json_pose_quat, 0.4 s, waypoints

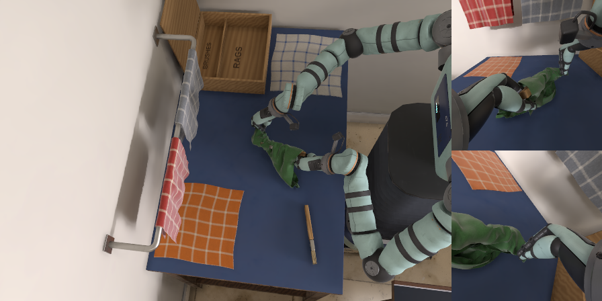R 588 -52 65, -1 0 -100, 98 17 -1, 0, tips 9 35 105, 18 35 103, 5 46 108. L 455 45 79, 29 -56 -77, -88 -47 0, 0, tips 13 -33 106, 19 -43 106, 3 -39 106. Base. Camera 519 560 1364, 13 -37 -92, -99 -12 -9
{"right": {"position": [0.588, -0.052, 0.065], "rotation": [0.002, -0.643, -0.766, 0.003], "gripper": 0.000, "thumb": [0.009, 0.035, 0.105], "index": [0.018, 0.035, 0.103], "middle": [0.005, 0.046, 0.108]}, "left": {"position": [0.455, 0.045, 0.079], "rotation": [0.176, 0.807, -0.485, 0.287], "gripper": 0.000, "thumb": [0.013, -0.033, 0.106], "index": [0.019, -0.043, 0.106], "middle": [0.003, -0.039, 0.106]}, "base": [0.000, 0.000, 0.000]}

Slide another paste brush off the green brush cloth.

{"right": {"thumb": [0.015, 0.058, 0.097], "index": [0.016, 0.027, 0.098], "middle": [0.004, 0.034, 0.102]}, "left": {"position": [0.465, 0.046, 0.105], "rotation": [0.151, 0.821, -0.493, 0.244], "thumb": [0.014, -0.050, 0.100], "index": [0.017, -0.031, 0.101], "middle": [0.004, -0.035, 0.103]}}
